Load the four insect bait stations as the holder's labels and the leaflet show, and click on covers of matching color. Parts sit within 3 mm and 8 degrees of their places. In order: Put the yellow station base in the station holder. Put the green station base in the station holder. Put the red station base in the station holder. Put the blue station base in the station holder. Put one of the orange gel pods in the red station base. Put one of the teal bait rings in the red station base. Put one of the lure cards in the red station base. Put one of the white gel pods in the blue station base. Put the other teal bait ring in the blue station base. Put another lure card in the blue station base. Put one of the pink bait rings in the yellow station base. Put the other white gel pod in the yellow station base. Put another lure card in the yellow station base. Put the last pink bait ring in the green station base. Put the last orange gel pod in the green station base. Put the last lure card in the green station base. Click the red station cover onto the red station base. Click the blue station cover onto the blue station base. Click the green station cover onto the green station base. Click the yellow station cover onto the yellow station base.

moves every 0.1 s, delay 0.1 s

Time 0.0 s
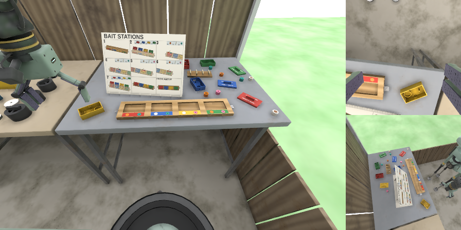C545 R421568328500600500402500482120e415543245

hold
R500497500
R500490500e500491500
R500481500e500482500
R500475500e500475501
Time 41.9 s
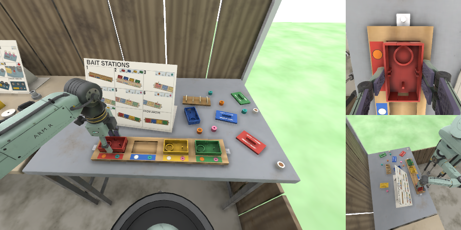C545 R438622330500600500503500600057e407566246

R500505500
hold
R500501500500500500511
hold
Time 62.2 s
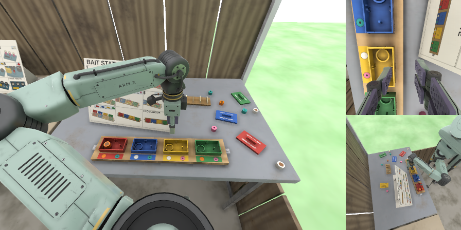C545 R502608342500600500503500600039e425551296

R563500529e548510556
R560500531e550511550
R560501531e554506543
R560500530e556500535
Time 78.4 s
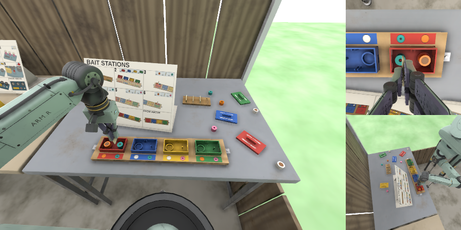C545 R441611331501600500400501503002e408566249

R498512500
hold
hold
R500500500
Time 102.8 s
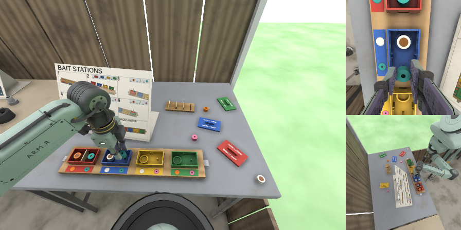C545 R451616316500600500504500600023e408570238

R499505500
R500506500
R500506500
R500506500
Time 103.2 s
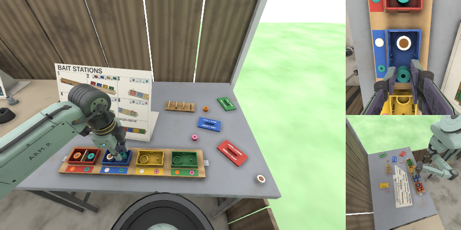C545 R450618316500600500504500600023e407571238

R500506500
R500506500
R500506500
R500505500
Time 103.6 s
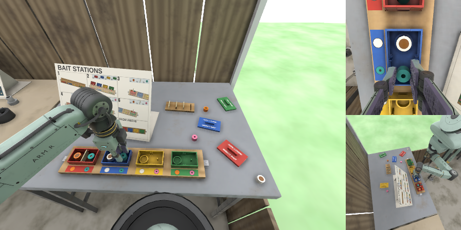C545 R450620316500600500504500600023e407573238

R500503500
R500502500500500500510e500498498
R500501500500500500503
hold
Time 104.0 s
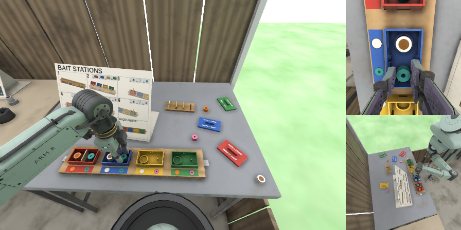C545 R450622316500600500504500600027e407573238

hold
hold
hold
R500488500
R502476502500498500494
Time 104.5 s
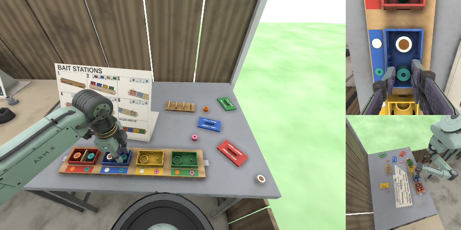C545 R450622316500600500504500600026e407573238

R516469509500492500500e502475520
R533472518500485500500e503466536
R548480526500480500500e506463551
R553490529500478500500e509467557
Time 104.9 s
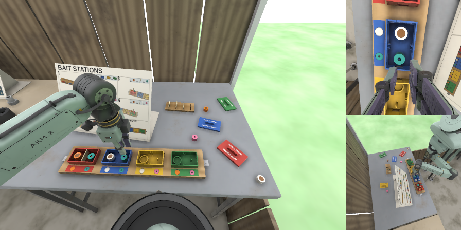C545 R457611320500600500493500600020e408564245

R555497529500477500500e515469560
R556499531500475499500e517480564
R551500536501474499500e519493565
R546500543501473499500e522503567
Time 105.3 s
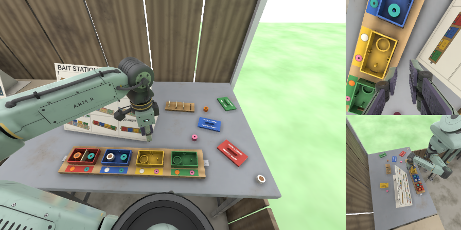C545 R479608332499600499461500592020e414551270

R536501550501473499500e525506561
R528501556500472499500
R522501559501473500500
R520500560501474500500
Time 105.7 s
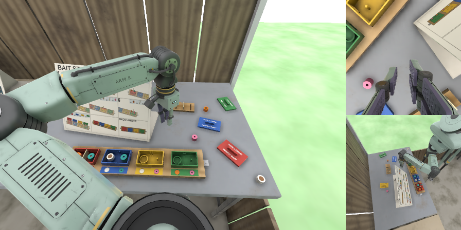C545 R493608348500600500433500574020e424552295

R517501562501474500500e534497539
R510502563501474500500e534499535
R498504560502476500500e528503528
R487506557502478500500e523507523
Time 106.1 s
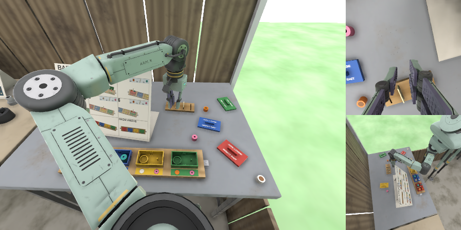C545 R502608376500600499409500541020e438550312

R478511546501482500500e513511515
R475514533501486500500e506511509
R481517518501490500500
R489517507
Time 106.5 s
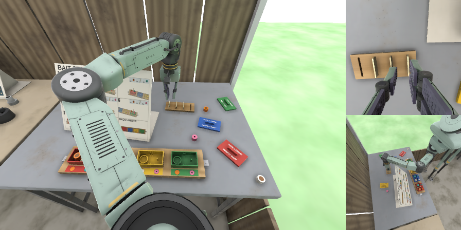C545 R495612395500600499401501515020e446554320

R496512502501498501500
hold
hold
hold
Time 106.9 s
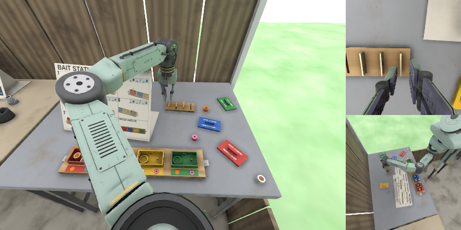C545 R493616397500600500401500510020e445556320

hold
R502503500
R504506499
R504507499
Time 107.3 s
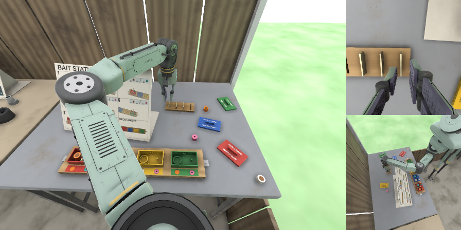C545 R493617397500600500401500510020e445556320

R502506500
hold
hold
hold
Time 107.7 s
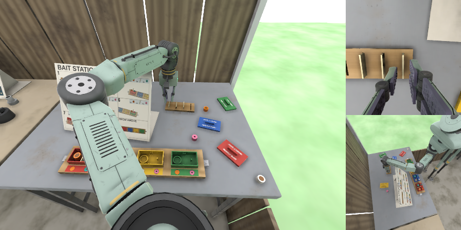C545 R494619397500600500401500510020e445558321

Re500497499
Re503486497
Re508473495
Re512467494
Re515467494
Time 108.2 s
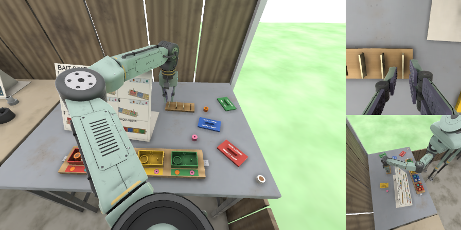C545 R494619397500600500401500510020e447552320

R500500500e517469494
Re518472495
Re518475495
hold
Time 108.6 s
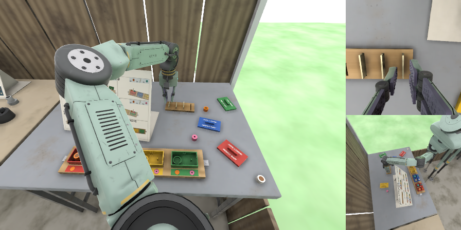C545 R494619397500600500401500510020e454540318

hold
hold
R500508500
R500515500e492513504
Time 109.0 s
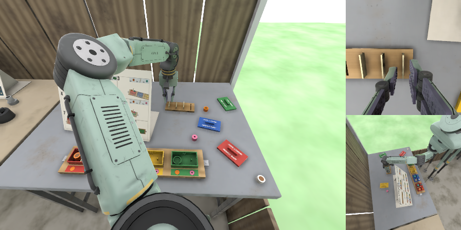C545 R494619397500600500401500510020e456536317

R500517500e490516504
R499511500500500499500e491513502
R500505500e496507501
hold
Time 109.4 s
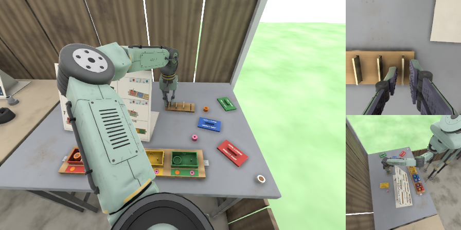C545 R494625397500600500401500510020e453542319

hold
R500500500500500500480
hold
hold
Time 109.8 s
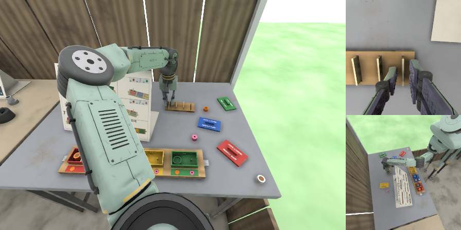C545 R494625397500600500401500510019e453542319

hold
hold
hold
hold
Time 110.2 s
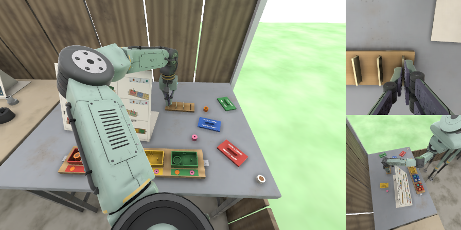C545 R494625397500600500401500511003e453542319

hold
hold
hold
R500488500e495503499
R502475497e490505497
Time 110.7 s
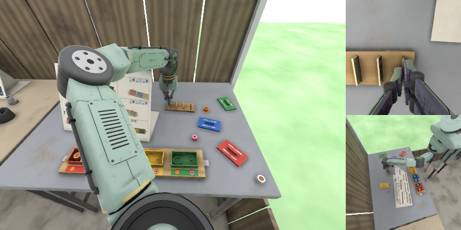C545 R494625397500600500401500511002e453542319

R507464485e485503492
R514464470e480503487
R513473454500499501500e470510482
R507486443e462522480
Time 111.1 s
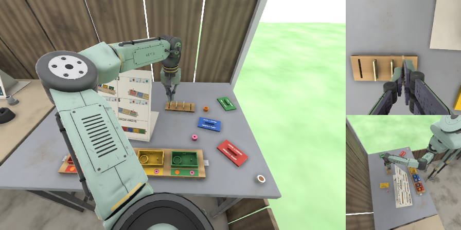C545 R498611389500600501401500510002e447543315

R500495437499499500500e459528476
R496498436e464517471
R490500435498499500500e466505462
R483500437498498500500e469498456
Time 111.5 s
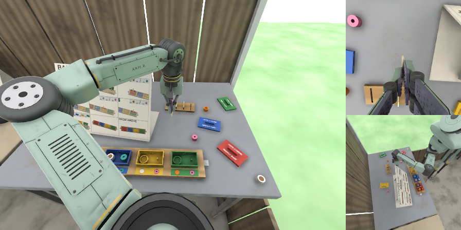C545 R498608366500600502400500509002e431551305

R474501439e469500449
R467501443e469504443
R459501449499499500500e471508438
R454501456e475512436
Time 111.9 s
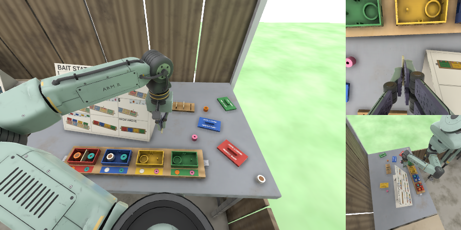C545 R487608340500600501400500507002e418551284

R447501462498498500500e480514434
R443502469e487509433
R441503473e492510434
R442505474499499500500e497513440
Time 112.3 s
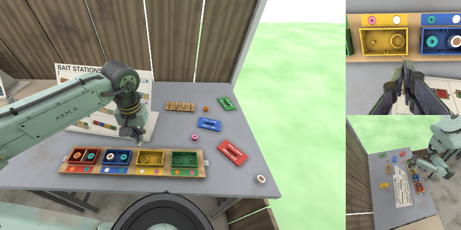C545 R465609325500600501400500505002e410556258

R450508478
R459511482
R477515490
R491517496
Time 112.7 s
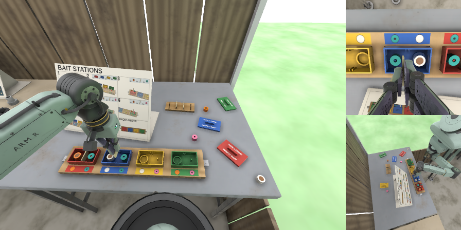C545 R446612317501600500400501504002e409563237

R499512499500500501500
hold
R500500500
hold
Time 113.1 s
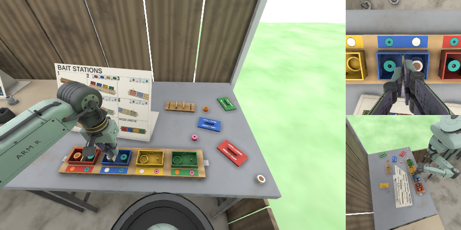C545 R445616316500600500400500504002e409566234

hold
R500502500
R500504500
R501506500
R501506500
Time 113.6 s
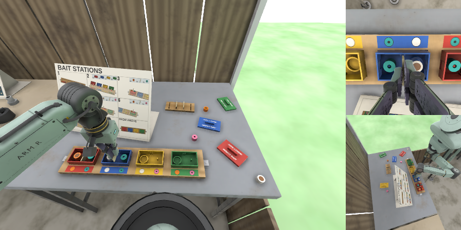C545 R445617317500600500400500504002e409566234

R500506500
R500506500
R500506500
R500506500e500500499
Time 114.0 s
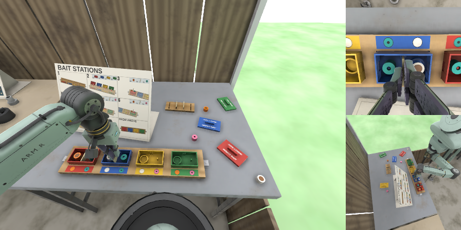C545 R445619317500600500400500504002e409568234

R500506500
R500505500
R500503500
R500502500500500500510
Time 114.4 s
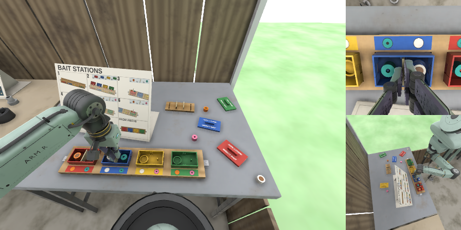C545 R445622317500600500400500504002e408568234

R500501500500500500503
hold
hold
hold
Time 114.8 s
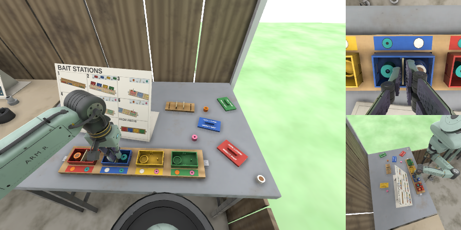C545 R445622317500600500400500504008e408569234

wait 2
R500487500
R503474501500502500531
R520467509500507500500e501479520
R540471516500512500500e500478539
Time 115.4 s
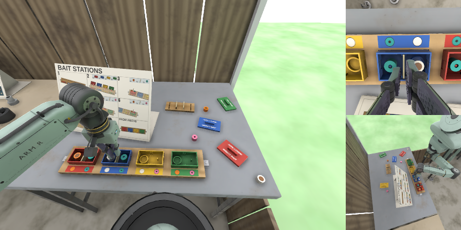C545 R446615317500600500400500506010e409567235

R555481522500515500500e501480555
R561491523500517500500e504484563
R564498524500519500500e509485568
R564500525500520500500e514488571
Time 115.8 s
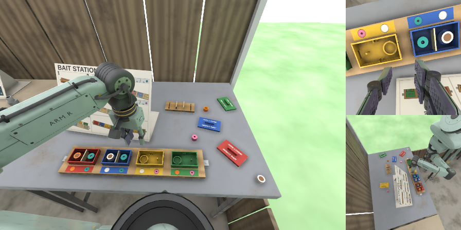C545 R469608326499600500404499527039e409558254

R557500532500519499500e519493570
R552500541500520499500e525495570
R545500549500519499500e529499566
R539500552500518499500e531502559
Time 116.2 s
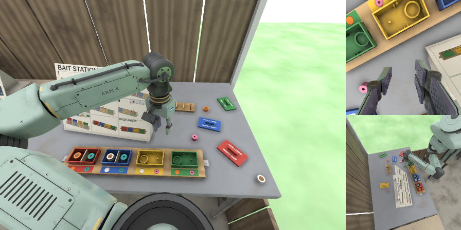C545 R491608340499600499415500553039e417554284

R532500549501515499500e530503549
R526501542501512500500
R520501532501508500500
R513501522501505500500
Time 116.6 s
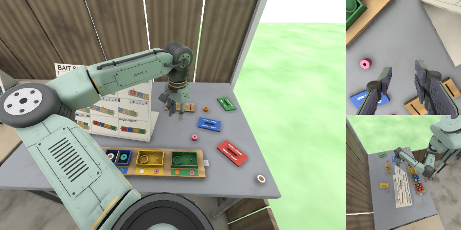C545 R504608358500600499427501569039e430554305

R506501512
hold
hold
hold
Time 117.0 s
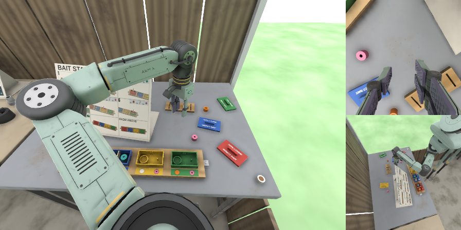C545 R507609362500600500429500571039e434555310

B504500500
B516498500
B532495500
B545492500
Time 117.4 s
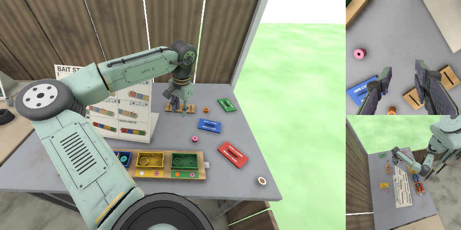C545 R507608363500600500429500571039e434556309

R500502502 B548492500
R500500500500501500500 B541493500
B526496500
hold
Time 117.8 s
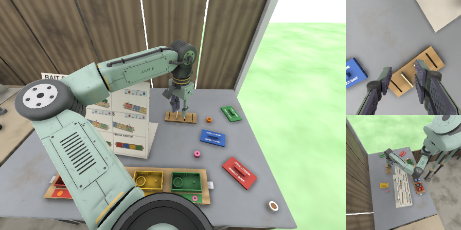C546 R507609362500600500430500571039e434555310

hold
hold
hold
hold
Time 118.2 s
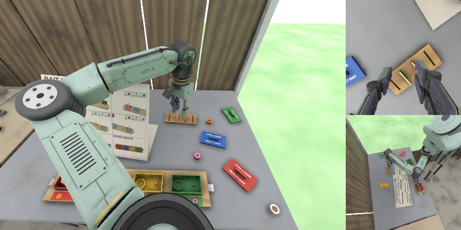C545 R507608362500600500430500571039e434555310

hold
hold
R493500511500503500500
R483500522500506500500
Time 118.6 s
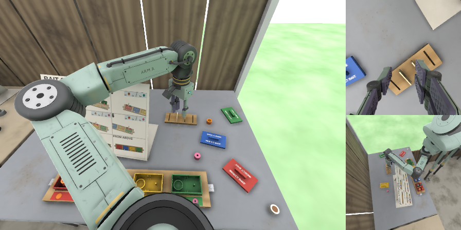C545 R507608363500600500430500572039e434555310

R469501534500511500500
R459500538500514500500e496509499
R450500537500517500500e494507496
R443500533500518500500e492507494
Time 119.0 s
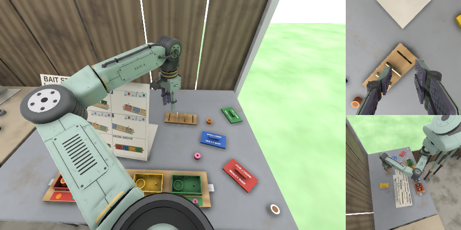C545 R496609374500600500440500580039e433559311

R438500525501519501500e488508490
R436500519501520501500e487506487
R435500514501520501500e487506486
R433500512501519500500e489505489
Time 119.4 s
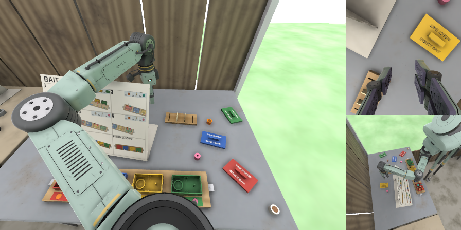C545 R469609386500600500467500594039e429562307

R434500512501519500500e491505490
R439500511501517501500e495503495
R445501510500515501500e498503498
R453500508500512501500e500501500
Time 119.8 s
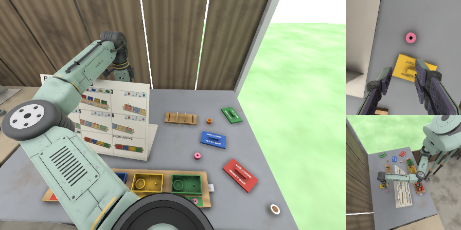C545 R445608390501600500489500599039e425564303

R465500506500508501500
R477500505501505501500
R489500503
hold
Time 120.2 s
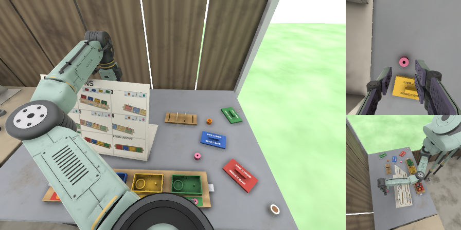C545 R429609393501600500503500600039e426565304

hold
R500499500
hold
Re501490498
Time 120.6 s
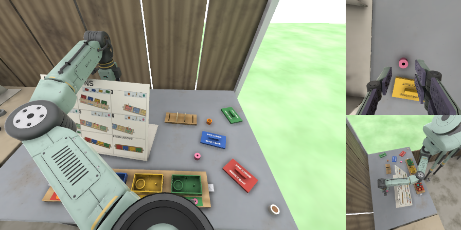C545 R429609393500600500503500600039e426565304

Re503481497
R500500500e505475497
Re506476498
hold
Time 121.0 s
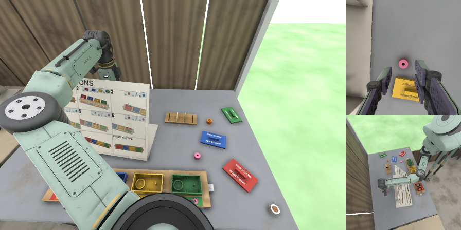C545 R429609393500600500503500600039e427559303

hold
hold
R500501500
R502507500
R503513500
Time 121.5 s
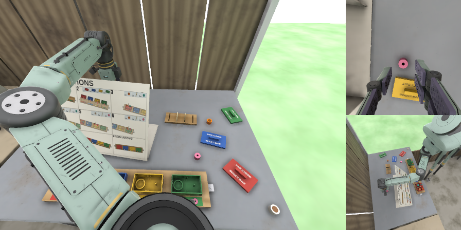C545 R429609393500600500503500600039e428555303

R503517500e498504500
R502516500
R502513500
R501510500
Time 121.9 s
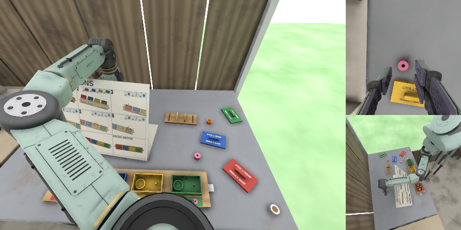C545 R430616393500600500503500600039e427557303

R500506500
hold
hold
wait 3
Re505487501
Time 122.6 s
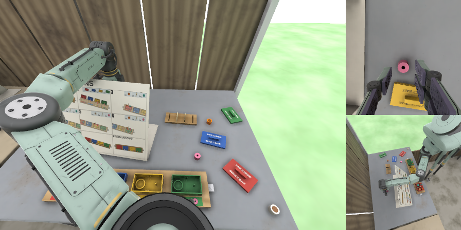C545 R430618393500600500503500600039e426559302

Re510475501
Re514468501
R500499500500500500500e515471502
Re517473503
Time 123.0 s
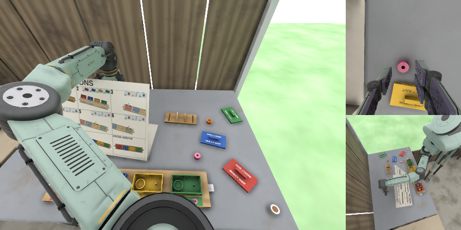C545 R430617393500600500503500600039e429551303

Re518475504
Re519476504
Re519479505
Re514486504
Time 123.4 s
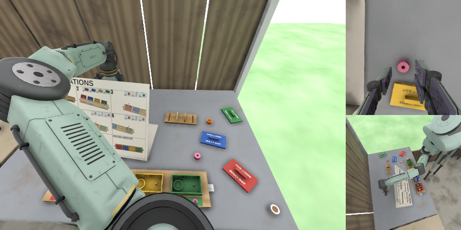C545 R430618393500600500503500600039e437540304

hold
hold
hold
R500512500e493509500
